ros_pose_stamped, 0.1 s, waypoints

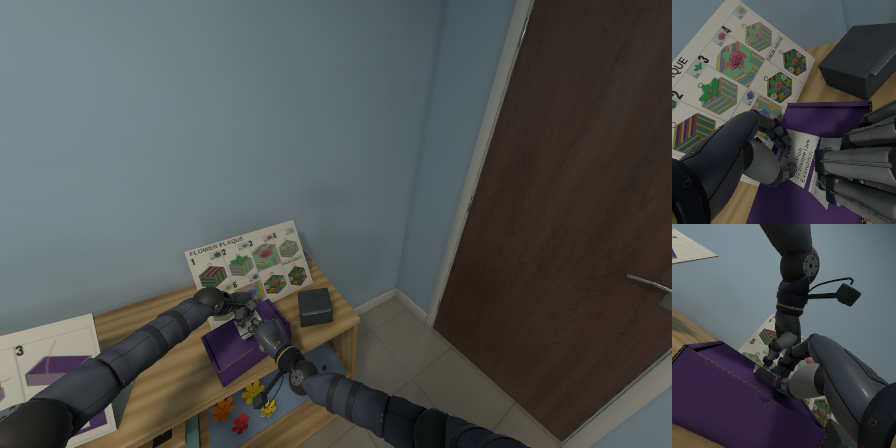R 633 79 105, 72 39 -57, 49 29 82, 2, tips 15 37 125, 24 56 125, 8 54 124, -10 43 55, -22 42 51. L 706 112 91, 1 0 -100, -93 36 -1, 28, tips 14 -24 124, 23 -67 125, 6 -67 125, -10 -40 66, -21 -39 59. Base. Camera 132 -26 727, 84 -26 -48, -29 -96 0
right_pose: {position: {x: 0.6328, y: 0.0791, z: 0.1054}, orientation: {x: 0.448, y: 0.765, z: 0.394, w: 0.243}}
right_gripper: {position: 0.0024}
right_thumb: {thumb_x: 0.0149, thumb_y: 0.0375, thumb_z: 0.1253}
right_index: {index_x: 0.0237, index_y: 0.0556, index_z: 0.1250}
right_middle: {middle_x: 0.0081, middle_y: 0.0542, middle_z: 0.1245}
right_ring: {ring_x: -0.0104, ring_y: 0.0434, ring_z: 0.0555}
right_little: {little_x: -0.0220, little_y: 0.0421, little_z: 0.0507}
left_pose: {position: {x: 0.7065, y: 0.1121, z: 0.0912}, orientation: {x: -0.565, y: 0.825, z: -0.004, w: 0.003}}
left_gripper: {position: 0.0276}
left_thumb: {thumb_x: 0.0142, thumb_y: -0.0245, thumb_z: 0.1243}
left_index: {index_x: 0.0234, index_y: -0.0667, index_z: 0.1249}
left_middle: {middle_x: 0.0060, middle_y: -0.0674, middle_z: 0.1246}
left_ring: {ring_x: -0.0100, ring_y: -0.0400, ring_z: 0.0658}
left_little: {little_x: -0.0211, little_y: -0.0393, little_z: 0.0593}
base: {forward: 0.0000, left: 0.0000, turn_left: 0.000}

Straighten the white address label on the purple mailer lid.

right_pose: {position: {x: 0.6349, y: 0.0791, z: 0.1051}, orientation: {x: 0.451, y: 0.764, z: 0.394, w: 0.241}}
right_gripper: {position: 0.0058}
right_thumb: {thumb_x: 0.0151, thumb_y: 0.0364, thumb_z: 0.1241}
right_index: {index_x: 0.0237, index_y: 0.0581, index_z: 0.1249}
right_middle: {middle_x: 0.0087, middle_y: 0.0577, middle_z: 0.1244}
right_ring: {ring_x: -0.0106, ring_y: 0.0437, ring_z: 0.0552}
right_little: {little_x: -0.0212, little_y: 0.0411, little_z: 0.0517}
left_pose: {position: {x: 0.7036, y: 0.1136, z: 0.0720}, orientation: {x: -0.563, y: 0.827, z: 0.001, w: 0.001}}
left_gripper: {position: 0.0207}
left_thumb: {thumb_x: 0.0153, thumb_y: -0.0322, thumb_z: 0.1230}
left_index: {index_x: 0.0235, index_y: -0.0646, index_z: 0.1246}
left_middle: {middle_x: 0.0061, middle_y: -0.0653, middle_z: 0.1243}
left_ring: {ring_x: -0.0100, ring_y: -0.0410, ring_z: 0.0638}
left_little: {little_x: -0.0213, little_y: -0.0385, little_z: 0.0590}
base: {forward: 0.0001, left: 0.0000, turn_left: -0.001}
